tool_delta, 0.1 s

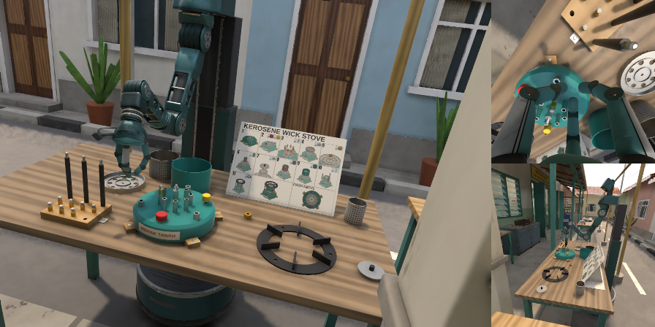R -304 430 935, 0 100 1, -4 -1 100, 21, tips 0 -19 152, 16 9 152, -16 9 152. Base. Camera 595, 4 36 93, 99 -12 0

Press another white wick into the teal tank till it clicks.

R501500491500500500501t500501500i500500500m500500500 B500500500
